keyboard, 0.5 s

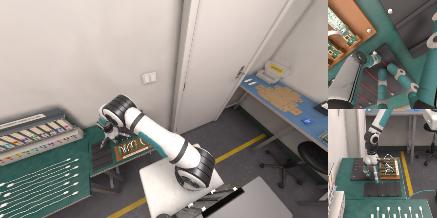R -399 901 415, -1 100 2, -41 -2 91, 20, tips 0 -18 146, 113 -36 129, 11 15 147, -10 14 147, -113 -37 129. Base. Camera 1731, 0 77 63, 100 0 0

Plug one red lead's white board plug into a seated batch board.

> d2 f4 s5 x1
